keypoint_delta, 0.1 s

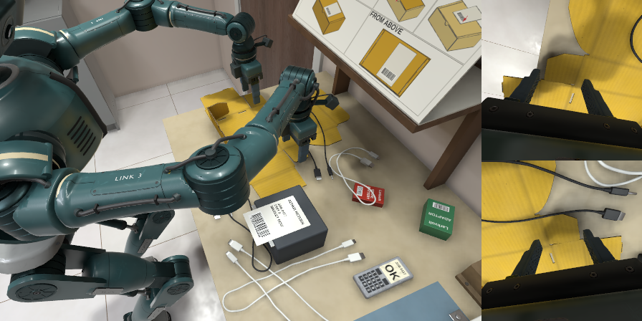R 93 591 551, 2 100 6, 41 5 -91, 70. L -14 590 789, 7 100 -2, 42 -5 -91, 70. Base. Camera 624, -6 75 66, 100 8 0

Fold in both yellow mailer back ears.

R503510494 L497511506499500499500500499
